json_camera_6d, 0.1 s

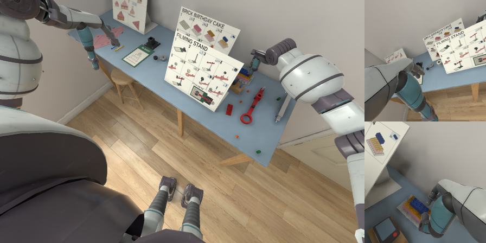R 436 -333 784, -8 35 93, 38 -85 36, 11, tips 24 36 133, 26 81 135, 9 54 92. L -306 -274 486, 0 41 91, -31 87 -39, 119, tips 21 14 152, 30 -130 154, 6 -130 154. Base. Camera 679, 0 -41 -91
{"right": {"position": [0.436, -0.333, 0.784], "rotation": [-0.923, -0.380, 0.064, 0.377, -0.855, 0.357], "gripper": 0.011, "thumb": [0.024, 0.036, 0.133], "index": [0.026, 0.081, 0.135], "middle": [0.009, 0.054, 0.092]}, "left": {"position": [-0.306, -0.274, 0.486], "rotation": [0.950, 0.283, -0.129, -0.311, 0.868, -0.387], "gripper": 0.119, "thumb": [0.021, 0.014, 0.152], "index": [0.030, -0.130, 0.154], "middle": [0.006, -0.130, 0.154]}, "base": [0.000, 0.000, 0.000]}

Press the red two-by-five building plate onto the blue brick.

{"right": {"position": [0.432, -0.309, 0.769], "rotation": [-0.974, -0.225, 0.007, 0.210, -0.900, 0.383], "gripper": 0.012, "thumb": [0.024, 0.036, 0.134], "index": [0.026, 0.081, 0.135], "middle": [0.009, 0.054, 0.093]}, "left": {"position": [-0.306, -0.274, 0.487], "rotation": [0.950, 0.284, -0.128, -0.311, 0.867, -0.390], "gripper": 0.119, "thumb": [0.021, 0.014, 0.152], "index": [0.030, -0.130, 0.154], "middle": [0.006, -0.130, 0.154]}, "base": [0.000, 0.000, 0.000]}
